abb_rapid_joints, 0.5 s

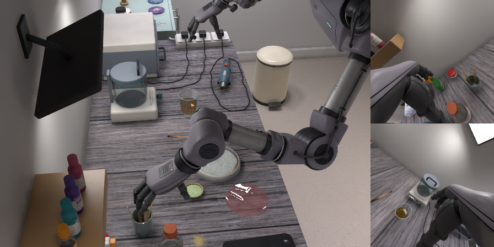R joints -24 56 139 26 -68 43, 381 -363 313, 0 0 -100, 100 0 0, 92, tips 15 -12 123, 26 105 124, 5 84 123, -15 90 123, -38 96 106. L joints 25 25 92 25 -80 1, 592 425 305, 0 0 -100, -100 0 0, 96, tips 15 12 123, 26 -105 124, 5 -106 125, -16 -106 122, -40 -102 103. Torso joints 711. Base. Camera 605 1150 1154, -7 -76 -64, -99 10 -1
T_ROB_R: MoveAbsJ [-24.3,56.3,139.1,25.6,-68.1,42.6], vmax, fine, tool0;
T_ROB_R: g_MoveTo 91.8;
T_ROB_R: Set_thumb [15.0,-12.0,123.1];
T_ROB_R: Set_index [25.9,105.4,124.4];
T_ROB_R: Set_middle [5.0,84.2,122.7];
T_ROB_R: Set_ring [-14.7,90.4,122.6];
T_ROB_R: Set_little [-38.3,95.7,106.2];
T_ROB_L: MoveAbsJ [25.1,25.1,92.1,24.9,-80.0,0.9], vmax, fine, tool0;
T_ROB_L: g_MoveTo 96.0;
T_ROB_L: Set_thumb [15.0,11.9,123.1];
T_ROB_L: Set_index [25.9,-105.4,124.4];
T_ROB_L: Set_middle [5.0,-106.2,125.3];
T_ROB_L: Set_ring [-16.1,-106.4,121.7];
T_ROB_L: Set_little [-39.7,-102.0,103.2];
Set_torso [710.8];
Set_base [0.0,0.0,0.0];

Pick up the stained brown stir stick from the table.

T_ROB_R: g_MoveTo 71.7;
T_ROB_R: Set_index [25.9,104.4,124.4];
T_ROB_R: Set_middle [5.0,43.4,75.5];
T_ROB_R: Set_ring [-11.1,38.7,67.7];
T_ROB_R: Set_little [-27.5,37.6,61.5];
